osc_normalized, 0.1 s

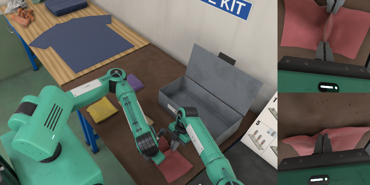R 534 -110 24, -31 0 -95, -1 -100 0, 4. L 436 -106 27, 32 0 -95, 0 -100 0, 3. Base. Camera 49 -481 1012, 43 55 -71, 78 -63 -2

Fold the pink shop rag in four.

[0.000, 0.003, 0.075, 0.000, 0.000, 0.000, 0.89, -0.002, 0.001, 0.075, 0.000, 0.000, 0.000, 1.00, 0.000, 0.000, 0.000]
